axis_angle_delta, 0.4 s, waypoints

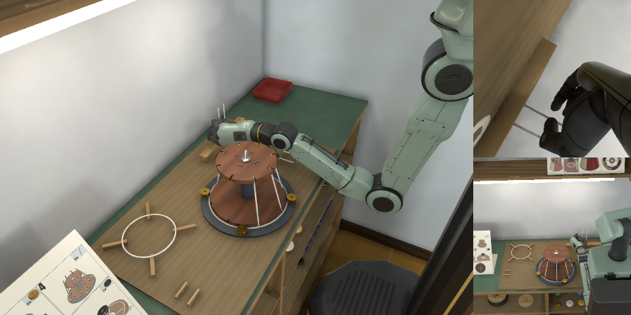R 700 19 89, 81 -56 -18, 57 82 0, 5, tips 22 39 128, 24 74 131, 8 52 89, -14 49 80. Base. Camera 105 840 779, 42 -65 -63, -86 -51 -5

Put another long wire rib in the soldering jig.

position: 1.0 -0.6 0.0; rotation: -0.01 0.31 0.95 0.1; gripper: 0.5; thumb: 0.0 -0.1 0.0; index: 0.1 -0.1 0.0; middle: 0.0 0.0 0.0; ring: 0.0 0.0 0.0
base: 0.0 0.0 0.1
